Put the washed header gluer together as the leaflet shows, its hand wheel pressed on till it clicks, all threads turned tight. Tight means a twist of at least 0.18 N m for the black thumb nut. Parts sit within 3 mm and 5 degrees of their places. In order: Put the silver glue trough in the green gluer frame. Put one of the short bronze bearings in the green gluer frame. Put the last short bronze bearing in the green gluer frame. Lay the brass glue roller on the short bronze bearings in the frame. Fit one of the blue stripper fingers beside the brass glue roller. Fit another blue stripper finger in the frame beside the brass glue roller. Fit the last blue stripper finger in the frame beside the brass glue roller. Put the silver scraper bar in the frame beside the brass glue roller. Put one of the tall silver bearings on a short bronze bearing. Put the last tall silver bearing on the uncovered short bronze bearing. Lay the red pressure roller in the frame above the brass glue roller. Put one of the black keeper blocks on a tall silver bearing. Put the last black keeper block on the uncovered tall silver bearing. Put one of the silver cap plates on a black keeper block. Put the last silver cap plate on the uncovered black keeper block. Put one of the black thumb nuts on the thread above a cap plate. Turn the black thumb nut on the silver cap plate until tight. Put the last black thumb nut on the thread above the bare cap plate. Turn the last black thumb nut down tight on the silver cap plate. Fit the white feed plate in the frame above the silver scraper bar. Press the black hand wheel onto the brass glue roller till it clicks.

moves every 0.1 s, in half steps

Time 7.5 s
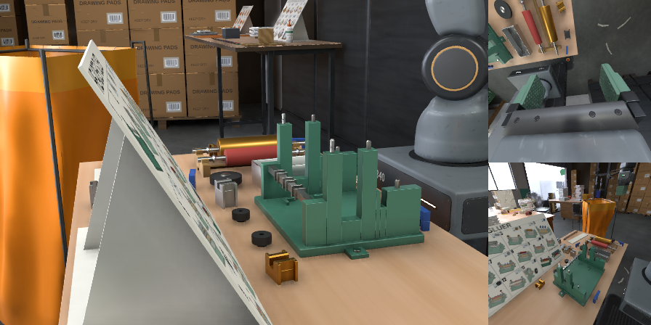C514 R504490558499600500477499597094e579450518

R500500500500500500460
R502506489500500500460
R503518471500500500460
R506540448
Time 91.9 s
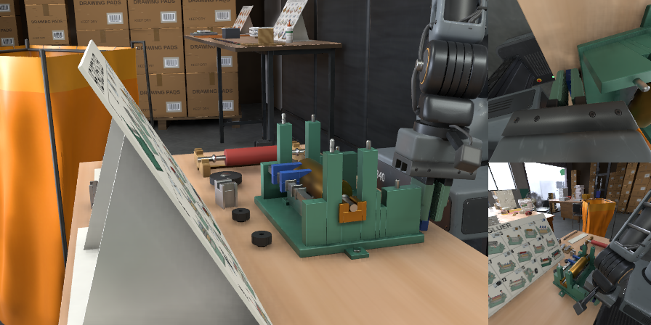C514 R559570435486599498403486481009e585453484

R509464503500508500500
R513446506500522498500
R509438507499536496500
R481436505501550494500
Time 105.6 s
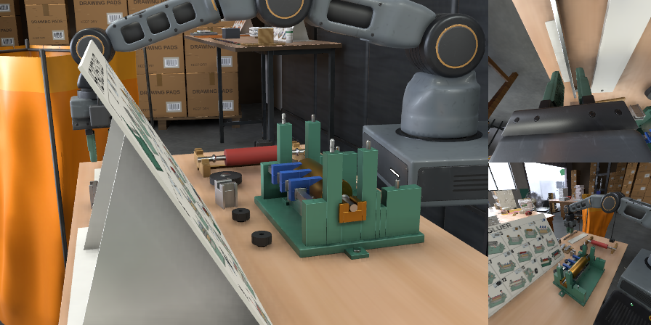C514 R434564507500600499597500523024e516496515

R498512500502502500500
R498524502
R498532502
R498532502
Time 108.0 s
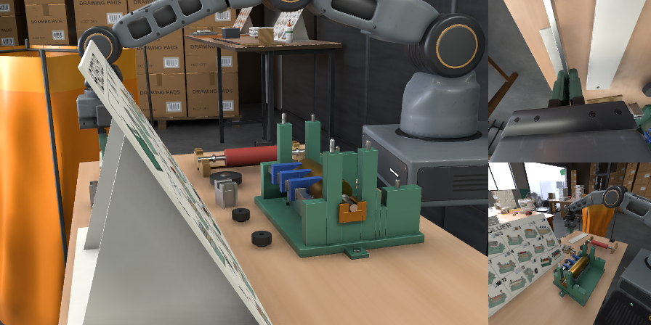C514 R439561503499600500598501522006e520487513

R588434445
R596442442
R599448437
R601452437
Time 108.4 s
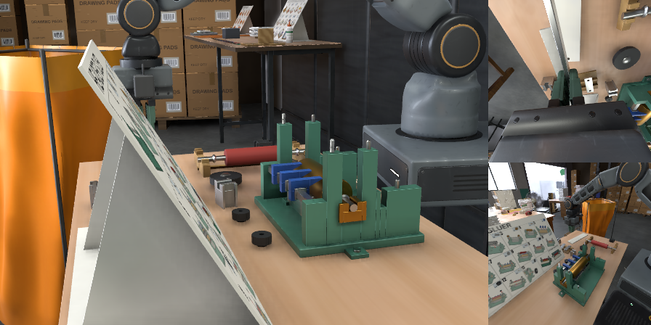C514 R459549492499600500597501522006e535465509

R601456435
R603458435
R603462437
R603466437
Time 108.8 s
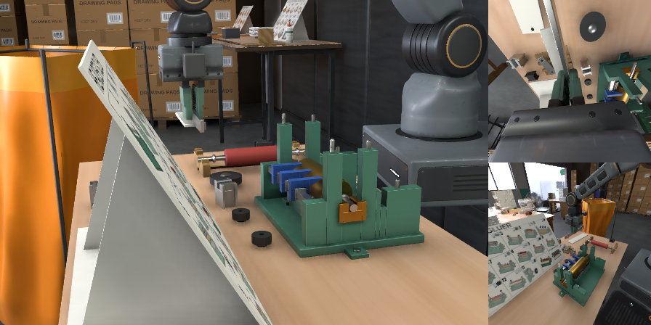C514 R481540478499600500597501522006e552452506

R603468435
R603472433
R605474432
R606478432
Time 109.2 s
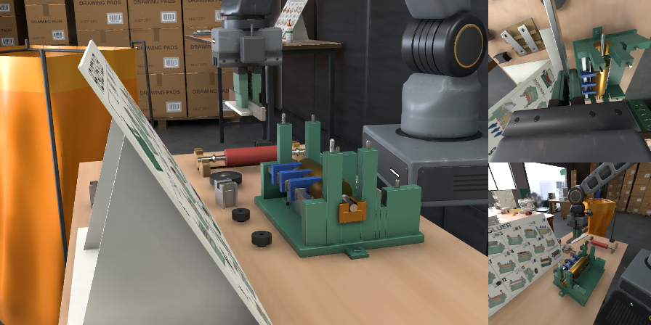C514 R503535465499600500597501522006e566446505

R606482432
R606488432
R605496434
R594510442
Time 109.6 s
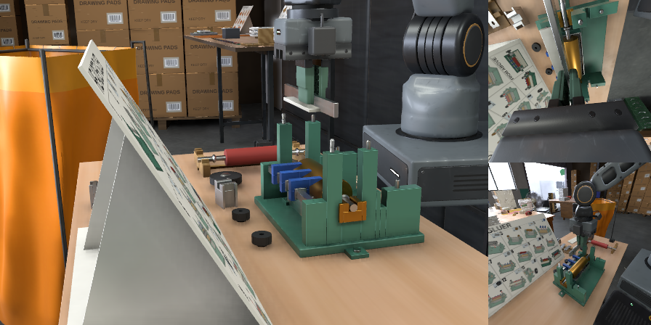C514 R525532451499600500597501522006e577443506

R575526451
R546540468
R522550486
R507556495
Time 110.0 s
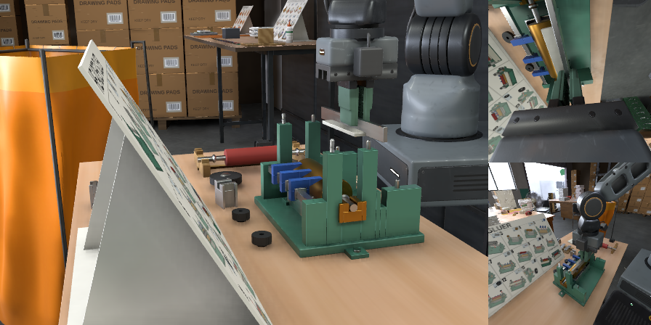C514 R536540444499600500597501522006e578443502

R502556498
R500550500
R500542502
R500524502
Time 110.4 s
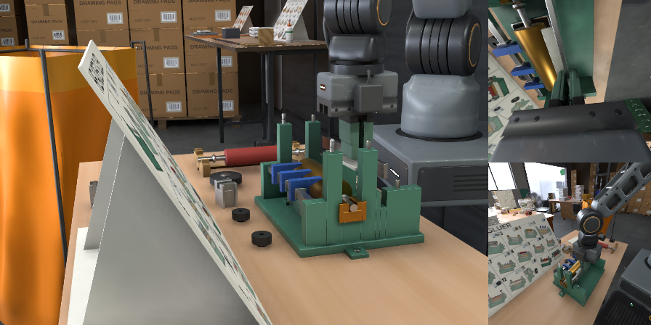C514 R537551444500600499597501522006e574446496

R500508500
hold
hold
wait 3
R498498500504500499500
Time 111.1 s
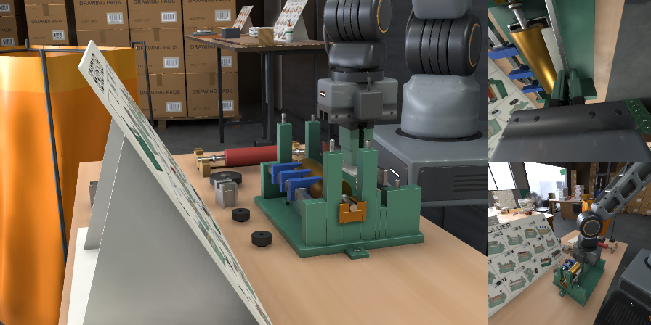C514 R537552444499600499597501522006e573446496

R498500500506500499500
R498502500506500499500
R500502502
R500502500
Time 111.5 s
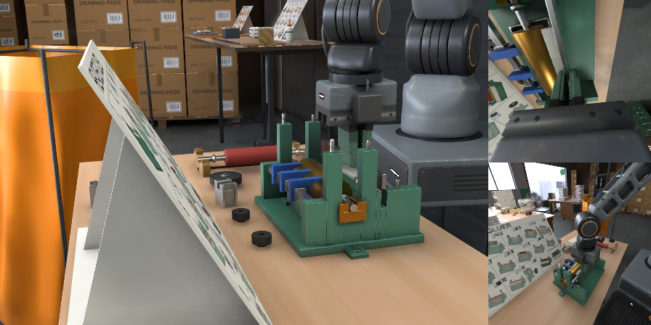C514 R536553444500600503597499522006e573447494

R500504500
R500504500
R500504500
R500506500
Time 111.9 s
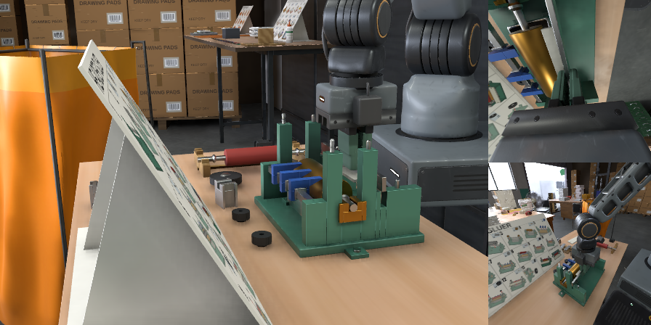C514 R536554444500600503597499522006e572447494

R500508500
R500508502
R498510500
R498510500
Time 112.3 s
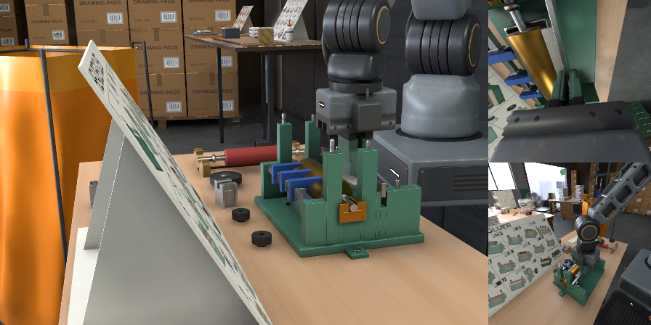C514 R536556444500600503597499522006e571448493

R498510500
R500510500
R500510500
R500506500
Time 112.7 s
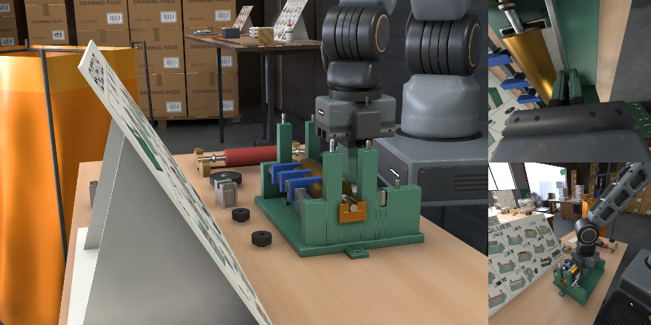C514 R536559444500600503597499522006e570449491

hold
hold
R500500500500500500510
R500500500500500500507
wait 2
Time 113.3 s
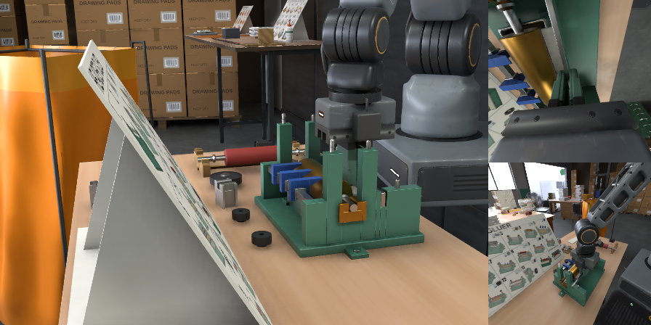C514 R536559444500600503597499522011e570449491

hold
hold
hold
hold
R500480500
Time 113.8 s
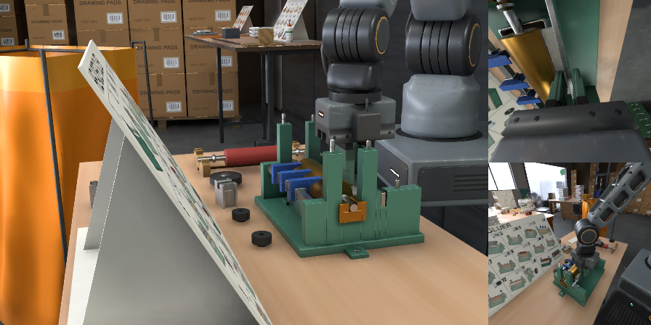C514 R536559444500600503597499522013e570449491

R498462500500500500530
R488458500
R469468499500498500500
R442480503500494500500
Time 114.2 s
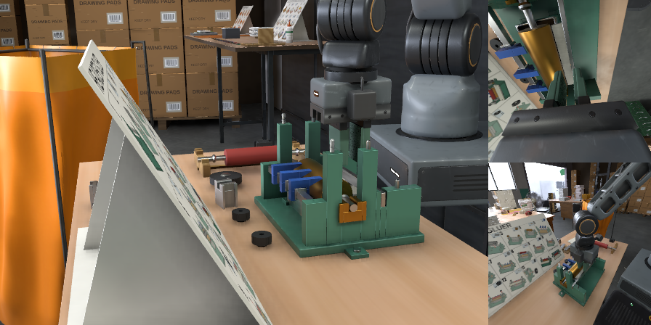C514 R533551444500600503597499523020e572447494

R419486515498492500500
R404496532498492500500
R398504545498490500500
R399512555498488500500
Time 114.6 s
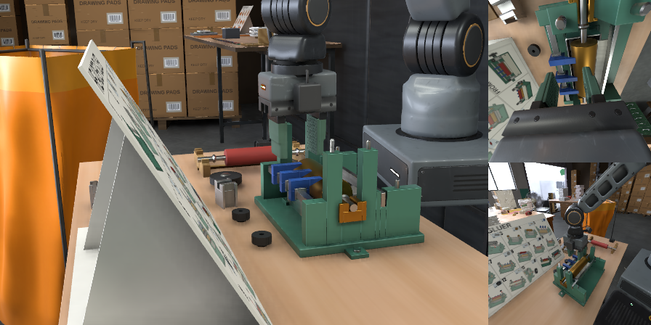C514 R514550449500600502596500529043e564450495

R404518560496488501500
R413526563496490501500
R426532559498492500500
R448534543500494502500
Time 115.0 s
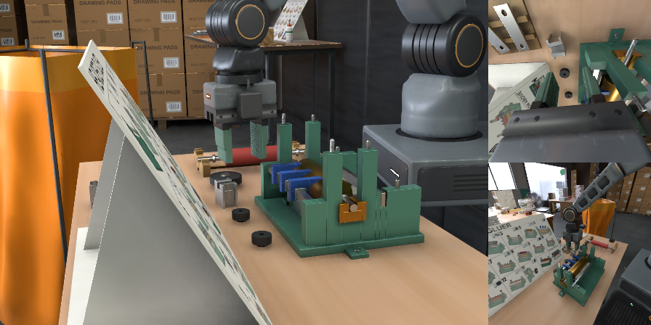C514 R496555462501600499593500536043e553454497

R470530527500496502500
R486520512
hold
hold
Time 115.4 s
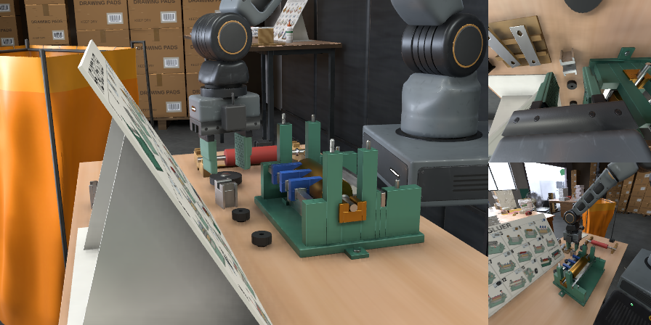C514 R491559465500600499593500538043e549457498

hold
hold
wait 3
R500514500
R498528500
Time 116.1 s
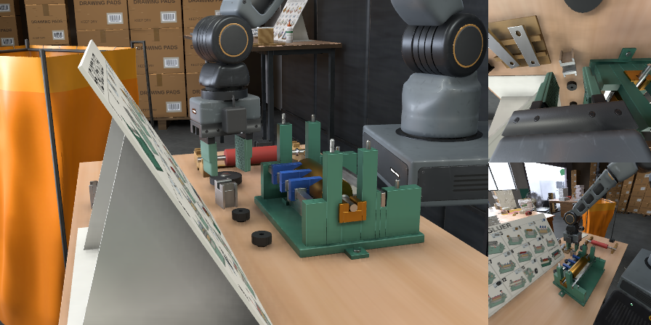C514 R491561465500600499593500538043e549457497

R498538500
R500540500
R502534502
R500522500
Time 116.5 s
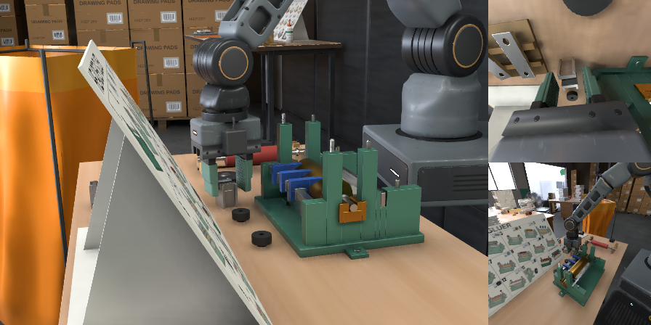C514 R491569465500600500593500538043e545460495

hold
R500502500
R500500500500500500470
hold
hold
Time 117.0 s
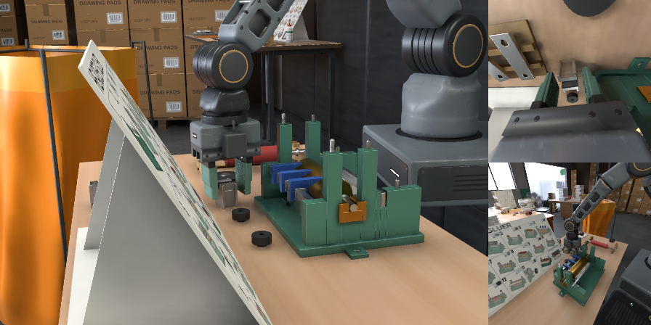C514 R491569465500600499593500538043e544461495

hold
hold
hold
hold
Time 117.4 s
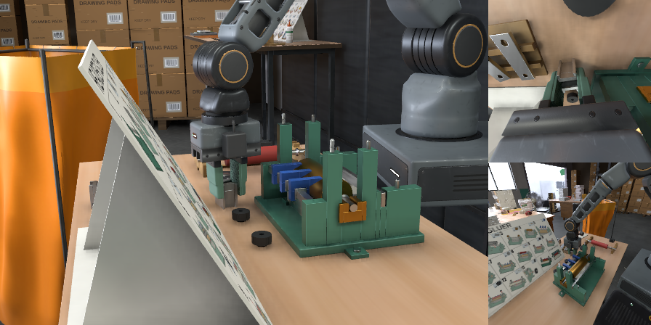C514 R491569465500600499593500538025e544461495

hold
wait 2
R500478502
R502454502
R508426501500494502500
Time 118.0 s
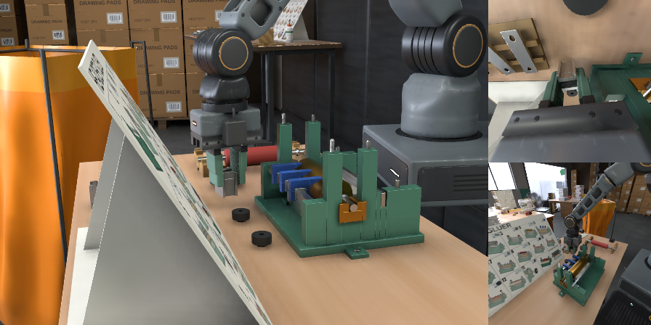C514 R491563466500600499592501538025e547459496

R516412501502484502500
R523414502502458502500
R527428504502434502500
R529440503504422501500
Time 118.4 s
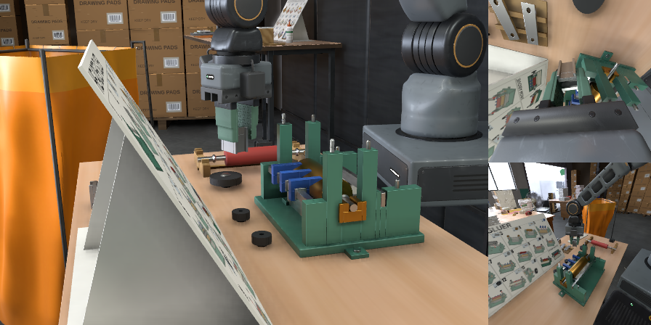C514 R496546466497600500573502568025e557450501

R531448505505420503500
R531454505503420504500
R533456505503420504500
R539458504501420504500
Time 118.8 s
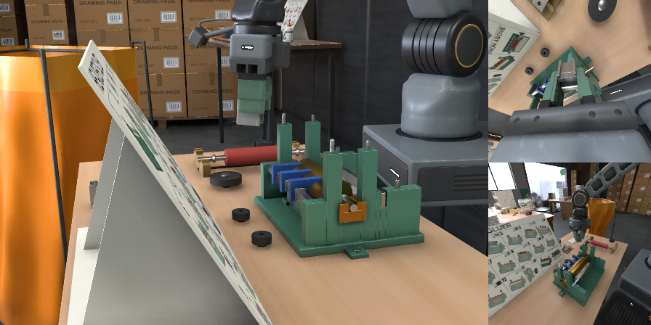C514 R503536467493600500523501597025e567445506

R545458505501422504500
R560458506501434504500
R570466507500450502500
R564488506500470502500
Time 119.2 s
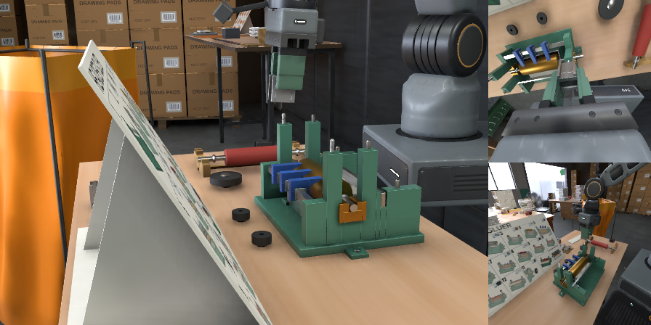C514 R516529469491600497479501598025e580441513

R550514506
R527534504
R510538500
R500526500
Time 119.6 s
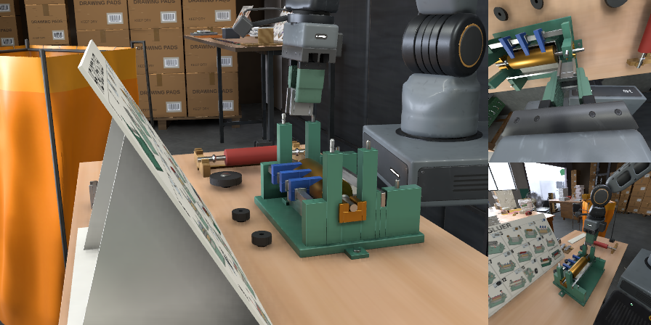C514 R521535469491600497477501597025e583440515

hold
hold
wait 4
R500500500
R500504500
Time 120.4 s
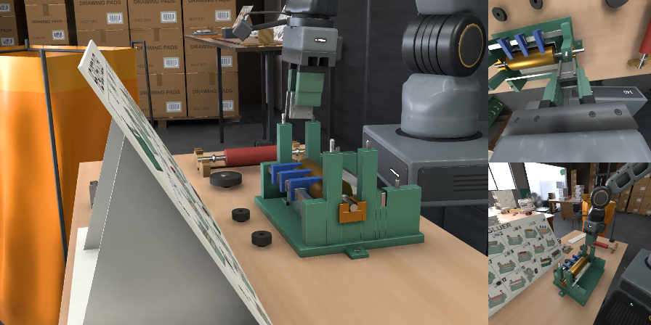C514 R521536469491600497477501597025e582441514

R500506502502500500500
R500506502
R500506500
R500506500
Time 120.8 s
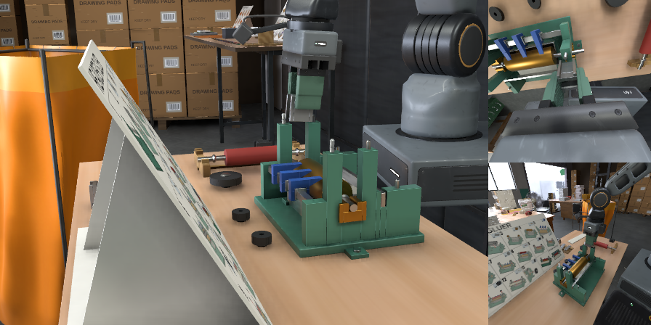C514 R521537469491600498477500597025e582441514

hold
R502502502
R502502502500500498500
R502502500
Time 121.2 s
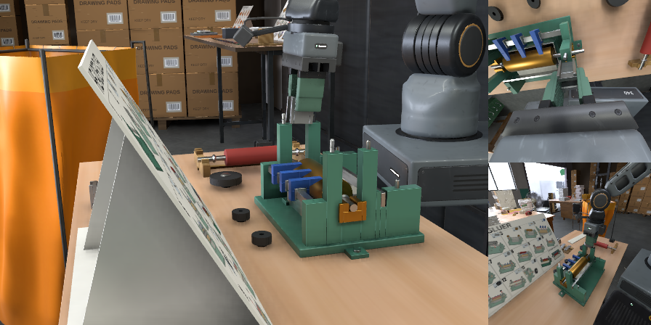C514 R521538470491600498477500597025e581441513

R500504500501500494500
R500506500502500489500
R498506500502500488500
R500502500
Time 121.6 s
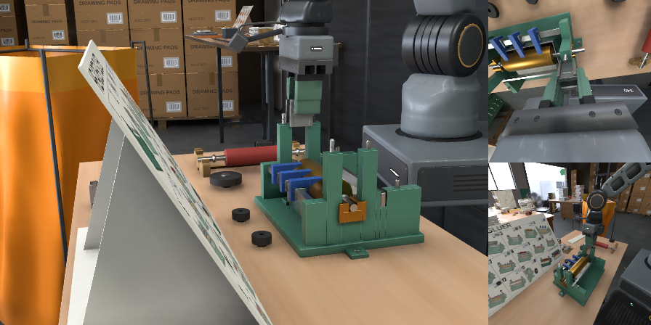C514 R521539469498600499477500597025e579441512

hold
hold
R500510500
R500524500
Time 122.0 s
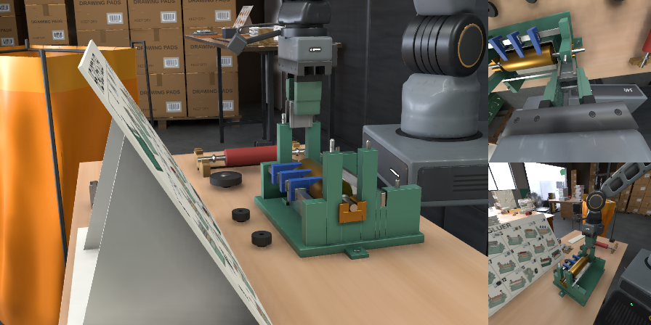C514 R521539469498600499477501597025e578442511

R500538500
R502546500
R502546502
R502540502
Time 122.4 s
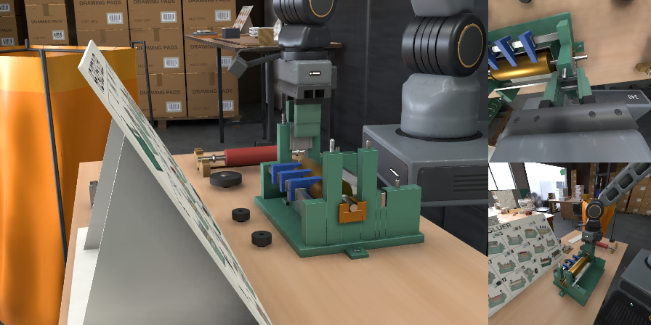C514 R521548469498600499477501597025e573443508

R502530502
R502518502
R502510502
hold
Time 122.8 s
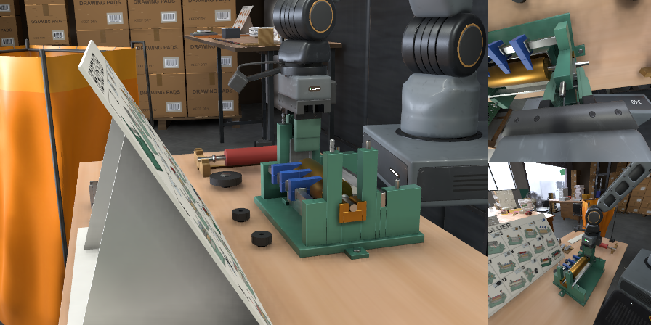C514 R521553469498600499477501597025e571444506

hold
hold
R502500500502500500510
R502500500502500500508
R502498500500500500500
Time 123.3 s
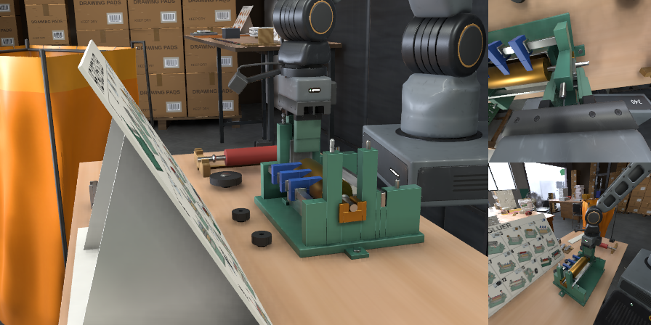C514 R521553469498600500477500597025e570444505

hold
hold
hold
hold
hold
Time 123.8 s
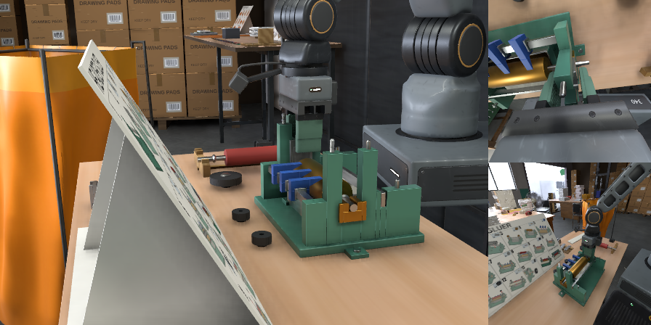C514 R521553469498600499477500597033e571444506

R500478500
R500456500500500500509
R500438502
R496434501
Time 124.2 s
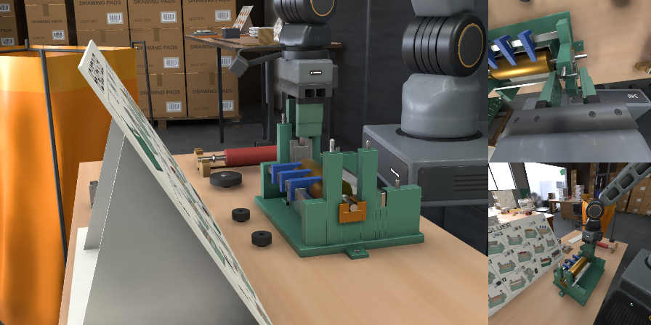C514 R521545469498600499477500597033e575442509

R478446502
R458464501
R425482502
R401496502500502500500
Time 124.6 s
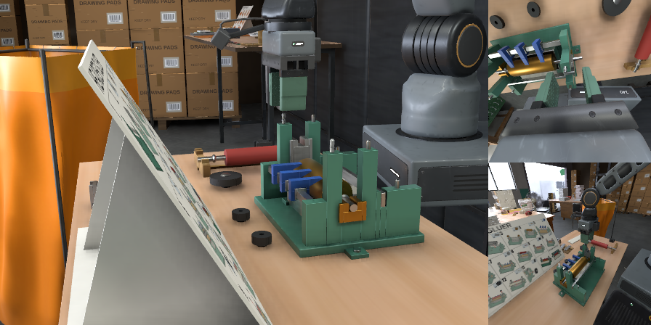C514 R512536470498600499477500597042e574443509

R387508504
R383516503500502500500
R381522503500504500500
R379526501
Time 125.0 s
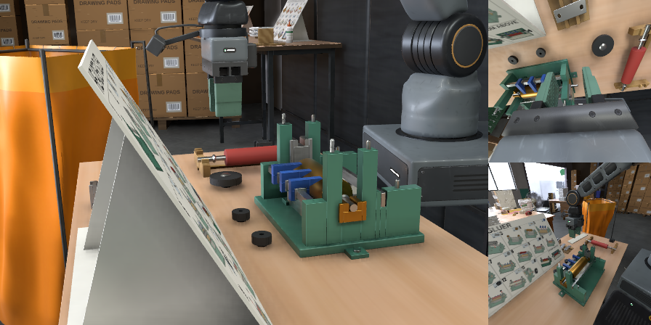C514 R488539470499600499479500598042e556450504

R381530503500502500500
R383536503500502500500
R385542502
R389544502500502500500
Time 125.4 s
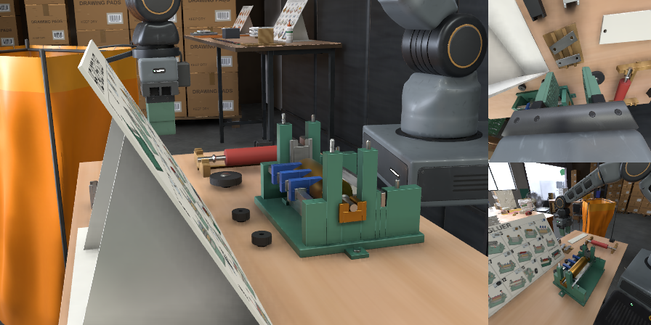C514 R463546470500600500481500598042e537466500

R397550503
R409554503500502502500
R436550502
R464542500
